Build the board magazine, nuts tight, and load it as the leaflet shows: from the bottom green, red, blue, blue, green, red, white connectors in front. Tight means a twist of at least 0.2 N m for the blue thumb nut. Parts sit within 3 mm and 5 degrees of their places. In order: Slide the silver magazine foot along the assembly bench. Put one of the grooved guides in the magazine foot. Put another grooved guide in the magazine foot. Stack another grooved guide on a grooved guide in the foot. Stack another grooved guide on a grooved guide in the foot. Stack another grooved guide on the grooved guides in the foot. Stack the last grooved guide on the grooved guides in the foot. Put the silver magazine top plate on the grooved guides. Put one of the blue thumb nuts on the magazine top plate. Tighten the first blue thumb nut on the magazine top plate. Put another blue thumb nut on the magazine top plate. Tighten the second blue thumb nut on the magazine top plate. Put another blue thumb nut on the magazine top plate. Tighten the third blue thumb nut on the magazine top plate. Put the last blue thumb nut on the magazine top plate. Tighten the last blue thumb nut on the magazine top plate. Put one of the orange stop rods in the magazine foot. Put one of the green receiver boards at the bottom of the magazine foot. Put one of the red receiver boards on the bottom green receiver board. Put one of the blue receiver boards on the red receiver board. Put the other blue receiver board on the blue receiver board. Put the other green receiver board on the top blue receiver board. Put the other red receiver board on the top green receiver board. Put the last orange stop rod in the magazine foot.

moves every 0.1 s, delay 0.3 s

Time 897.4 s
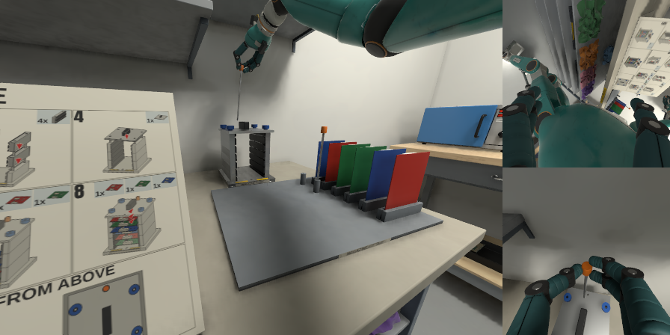C516 R488458428451551571582501557007t500487645i512512647m488511646e559463336 L442538157520558579474425562126t500575645i512426647m488426647e503507091 E454516

hold
hold
hold
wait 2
R501501501t500519491i500482492
hold
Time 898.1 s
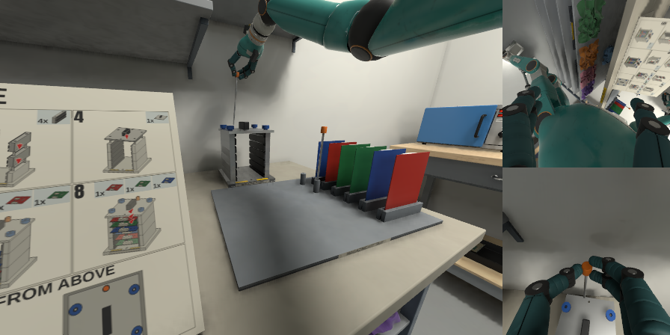C516 R486462431454550573585501553007t500487645i512512647m488511646e556465337 L442538157520558579474425561126t500575645i512426647m488426647e503507091 E454516

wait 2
R499500499
R499501499500500499500
R499501500499500498500
R499501500499500497500
R499501499500500497500
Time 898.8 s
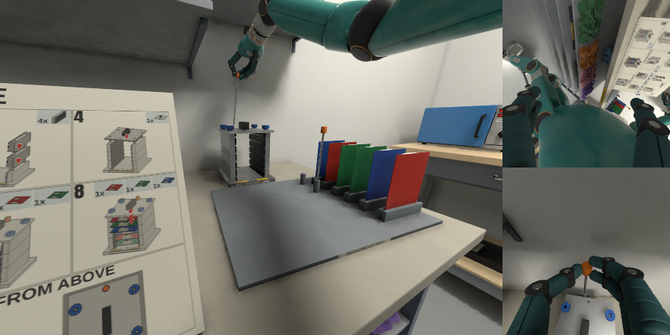C516 R486462431454550573585500553007t500487645i512512647m488511646e556465337 L442538157520558579474425561126t500575645i512426647m488426647e503507091 E454516

R499501499500500498500
R499501499500500498500
R499501500500500498500
R499501500500500498500
R499502499500500498500
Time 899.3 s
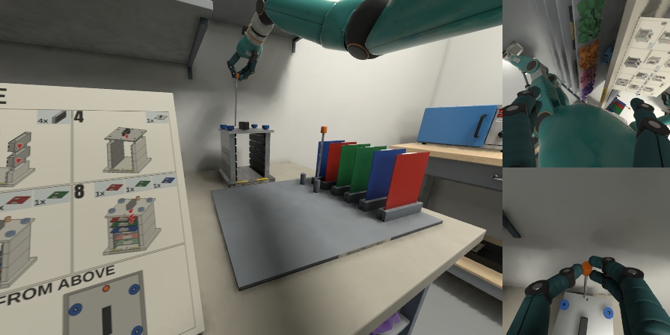C516 R485463431456553573585497553007t500487645i512512647m488511646e554464336 L442538157520558579474425561126t500575645i512426647m488426647e503507091 E454516

R499502499500500498500
R500502500499500498500
R500502500499500498500
R499503499
R500504500
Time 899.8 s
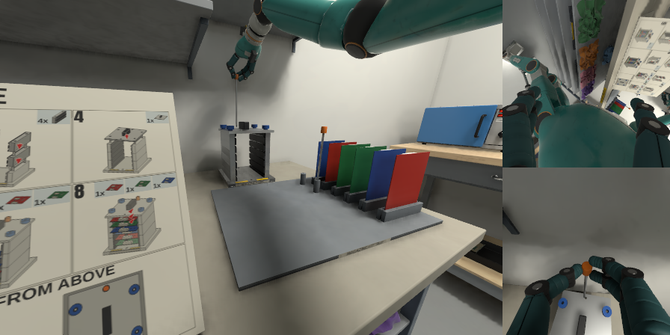C516 R485464430459555573584493553007t500487645i512512647m488511646e553464336 L442538157520558579474425561126t500575645i512426647m488426647e503507091 E454516

R501504500
R500500500
hold
hold
hold
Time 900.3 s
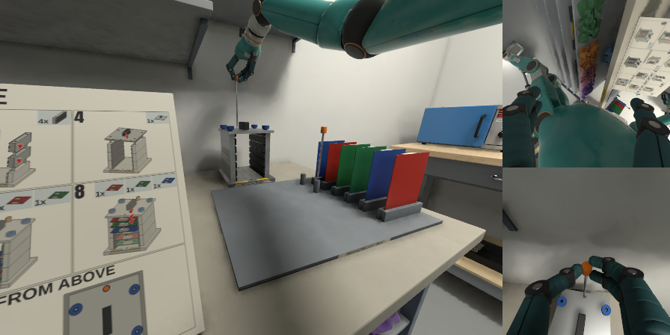C516 R485465430459555573584493553007t500487645i512512647m488511646e553464337 L442538158520558579474425561126t500575645i512426647m488426647e503507091 E454516

hold
hold
R500497501
R500495501
hold
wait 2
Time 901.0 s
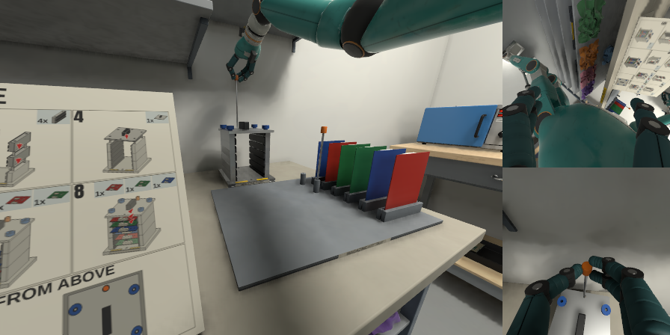C516 R485463430459555572584493553007t500487645i512512647m488511646e552463336 L442538157520558579474425561126t500575645i512426647m488426647e503507091 E454516

R501500500
R501501500501499500500
R501503500
R501504500
R500503500
R500504500
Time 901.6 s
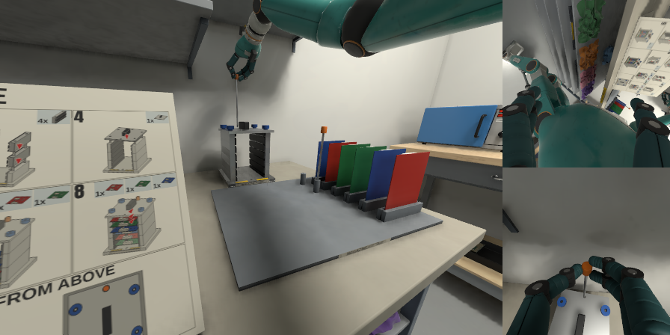C516 R485464430459555573584492554007t500487645i512512647m488511646e553464336 L442538157520558579474425561126t500575645i512426647m488426647e503507091 E454516

R500504500
R500504500
R500503499
R500502499
hold
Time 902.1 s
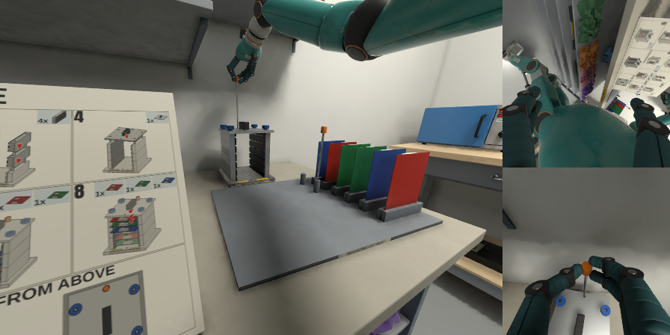C516 R485466430458555573584492554007t500487645i512512647m488511646e554465337 L442538157520558579474425561126t500575645i512426647m488426647e503507091 E454516

R500500500500500499500
hold
hold
hold
hold
R499500500
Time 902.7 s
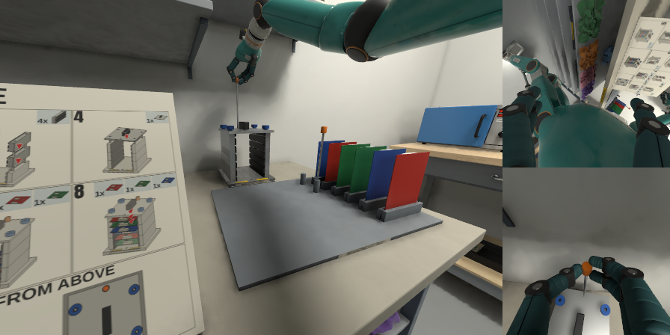C516 R485466430459555573584491554007t500487645i512512647m488511646e554465337 L442538157520558579474425561126t500575645i512426647m488426647e503507091 E454516

hold
hold
R500499500
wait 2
R500508500
R500518500
R500527500
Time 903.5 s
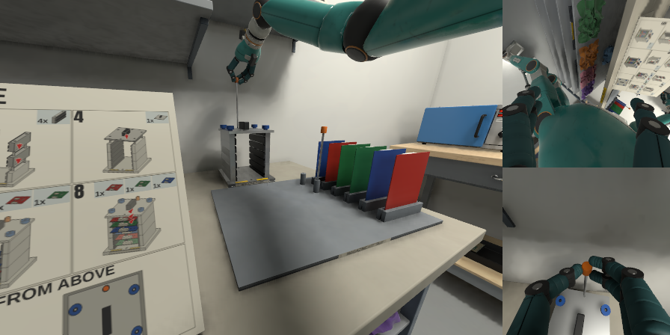C516 R485466430459555573584492554007t500487645i512512647m488511646e554465337 L442538157520558579474425561126t500575645i512426647m488426647e503507091 E454516

R500532500
R500537501
R500539501
R499540500t500518492i500481491e510517499
R499539500e509515499
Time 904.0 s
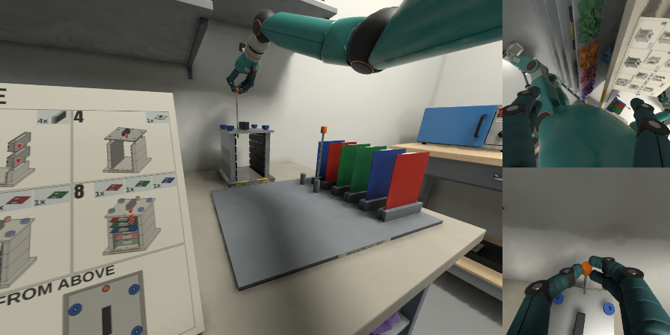C516 R485479430459555573584491554007t500487645i512512647m488511646e559473337 L442538157520558579474425561126t500575645i512426647m488426647e503507091 E454516

R500535500
R500530500
R500521500
R499515500
R499508500
